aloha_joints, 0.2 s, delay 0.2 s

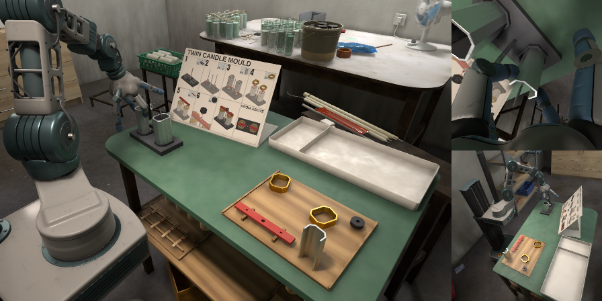R joints -71 36 15 112 17 35 -60, 510 326 112, 36 -4 -93, 13 99 0, 40, tips 0 -29 157, 97 0 156, 0 30 157, -109 0 151. Torso joints 595. Base. Camera -123 -501 602, 68 48 -55, 58 -82 0
[-1.235, 0.637, 0.270, 1.951, 0.293, 0.618, -1.047, 0.25, 0.000, -0.029, 0.157, 0.097, 0.000, 0.156, 0.000, 0.030, 0.157, -0.109, 0.000, 0.151, 0.595, 0.000, 0.000, 0.000]

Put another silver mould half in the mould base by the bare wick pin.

[-1.234, 0.637, 0.272, 1.951, 0.293, 0.618, -1.047, 0.35, 0.000, -0.038, 0.158, 0.107, 0.000, 0.151, 0.000, 0.039, 0.157, -0.114, 0.000, 0.147, 0.595, 0.000, 0.000, 0.000]
